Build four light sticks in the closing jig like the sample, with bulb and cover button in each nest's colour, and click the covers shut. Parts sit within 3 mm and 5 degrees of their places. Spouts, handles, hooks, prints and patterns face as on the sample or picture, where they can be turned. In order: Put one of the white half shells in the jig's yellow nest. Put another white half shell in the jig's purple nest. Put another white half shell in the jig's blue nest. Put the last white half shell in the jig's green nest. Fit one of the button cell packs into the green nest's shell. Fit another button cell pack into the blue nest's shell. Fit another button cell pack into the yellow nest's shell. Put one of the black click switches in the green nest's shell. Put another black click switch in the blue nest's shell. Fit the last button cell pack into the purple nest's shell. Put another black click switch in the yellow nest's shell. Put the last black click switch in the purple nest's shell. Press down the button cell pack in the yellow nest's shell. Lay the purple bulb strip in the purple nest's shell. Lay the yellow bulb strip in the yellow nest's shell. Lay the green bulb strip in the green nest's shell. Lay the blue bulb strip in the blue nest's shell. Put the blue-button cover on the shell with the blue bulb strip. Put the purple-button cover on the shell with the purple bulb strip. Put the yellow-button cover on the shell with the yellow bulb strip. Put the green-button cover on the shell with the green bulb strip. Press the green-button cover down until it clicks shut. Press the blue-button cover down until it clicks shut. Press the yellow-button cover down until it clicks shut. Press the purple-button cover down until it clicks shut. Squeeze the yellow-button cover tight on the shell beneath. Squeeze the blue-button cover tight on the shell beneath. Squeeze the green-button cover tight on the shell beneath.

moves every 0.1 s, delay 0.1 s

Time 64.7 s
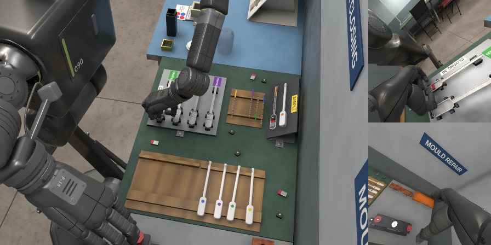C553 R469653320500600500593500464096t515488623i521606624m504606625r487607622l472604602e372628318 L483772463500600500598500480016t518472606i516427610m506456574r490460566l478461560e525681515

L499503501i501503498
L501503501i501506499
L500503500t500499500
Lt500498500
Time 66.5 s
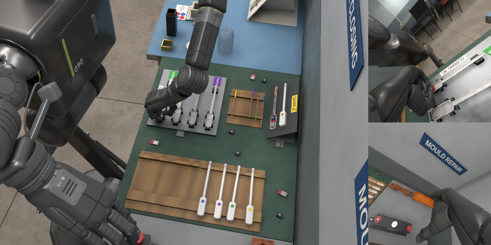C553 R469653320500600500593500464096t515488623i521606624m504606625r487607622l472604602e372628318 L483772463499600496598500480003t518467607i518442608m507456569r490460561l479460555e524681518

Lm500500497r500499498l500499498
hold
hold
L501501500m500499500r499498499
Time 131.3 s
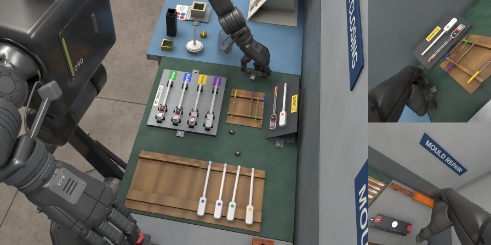C553 R469653320500600500593500464096t515488623i521606624m504606625r487607622l472604602e372627318 L563775508500600500409500540012t518472607i518434608m506456574r490460566l479461559e498672554

L500506500
hold
L500501500
hold
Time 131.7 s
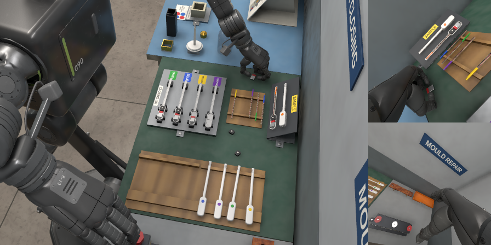C553 R469653320500600500593500464096t515488623i521606624m504606625r487607622l472604602e372627318 L563778508500600500409500542012t518472607i518434608m506456574r490460566l479461559e499674553

Lt500495500i500505500
hold
Li501505500
Lt500498500i501506500
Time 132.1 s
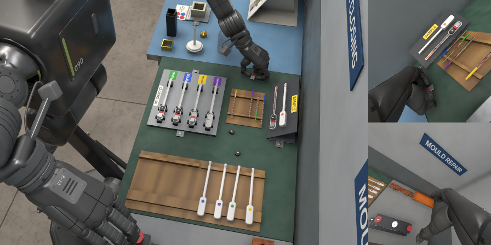C553 R469653320500600500593500464096t515488623i521606624m504606625r487607622l472604602e372627318 L563778508500600500409500542007t518468607i518437608m506457574r490460566l479461559e498674553

hold
Lt500498500i500506500
Lt500501499i500502499
Lt500498498i500503497m500500498r500500497l500499498
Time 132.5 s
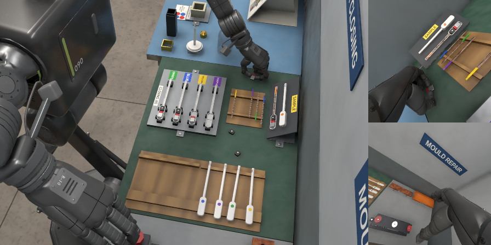C553 R469653320500600500593500464096t515488623i521606624m504606625r487607622l472604602e372627318 L563778508500600500409500542003t518467607i518442609m506457574r490460566l479461559e498674553

Li501503497m500500497l500500497
Lt501495498i501504498m500500497r500500497
Lt500496498m500500497r500500497l501500498
L501500499m500500497r500500497l501499498
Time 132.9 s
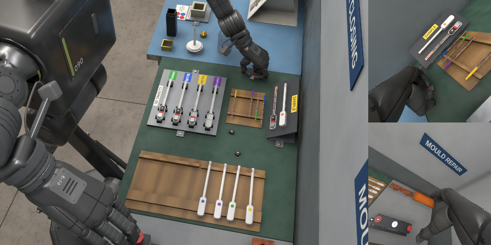C553 R469653320500600500593500464096t515488623i521606624m504606625r487607622l472604602e372627318 L563778508500600500409500542003t518467606i518442608m506456572r490460564l479461557e498674553

Lm500500497r500500497l501499498
hold
Lm500500497r500499498l500500498
L501499499
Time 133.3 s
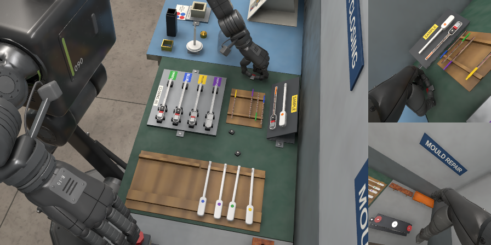C553 R469653320500600500593500464096t515488623i521606624m504606625r487607622l472604602e372627318 L563778508500600500409500542003t518467607i519442608m506456568r490460560l479460554e498674553

L501497500
L500491499m500499498r500499498l500499499
L498482498
L493476491500499500500
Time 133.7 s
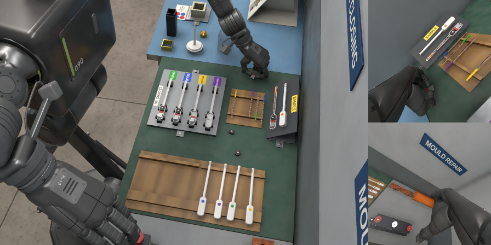C553 R469653320500600500593500464096t515488623i521606624m504606625r487607622l472604602e372627318 L563777508500600500409500542003t518467606i519442608m506456565r490459559l479460553e498673553

L486475481500497500500
L477480469500496500500
L469487459500495500500
L465494454500494500500e503509496
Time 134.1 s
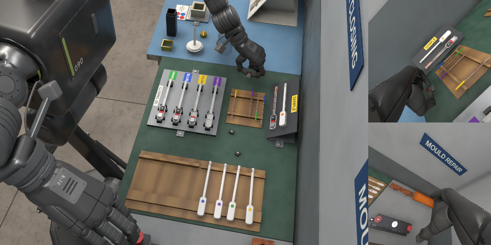C553 R469653320500600500593500464096t515488623i521606624m504606625r487607622l472604602e372627318 L556767500500600500408500539003t518467606i519442608m506455564r490459558l479459552e495669556

L464498452500494500500e508515491
L464499451500494500500
L463501452500494501500
L464501453500494501500
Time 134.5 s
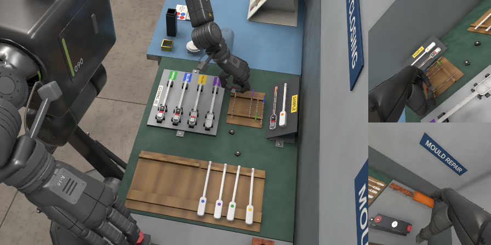C553 R469653320500600500593500464096t515488623i521606624m504606625r487607622l472604602e372627318 L541766481501600500405501531003t518467606i519442608m506455564r490459558l479459552e497675553

L466502455500495501500
L469504460500495500500
L474507467500495500500e507531474
L480508474500495500500e506525477
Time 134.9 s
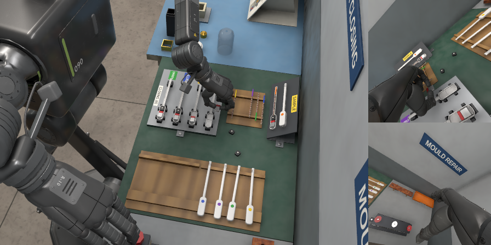C553 R469653320500600500593500464096t515488623i521606624m504606625r487607622l472604602e372627318 L527767463500600500403500523003t518467606i519442608m506455564r490459558l479459552e501688545

L487506482500496500500
L492505489
L496503494500499501500
L499502498
